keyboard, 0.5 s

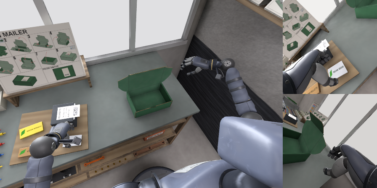R 318 632 653, -46 86 20, -80 -50 33, 41, tips 15 19 125, 21 74 126, 4 75 126, -13 76 122, -27 77 109. L -296 724 253, 0 100 0, 14 0 -99, 71, tips 15 -4 124, 21 -90 126, 4 -89 125, -13 -90 122, -27 -92 108. Base. Camera 810, 6 81 59, 100 -7 0

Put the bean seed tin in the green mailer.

L> f21
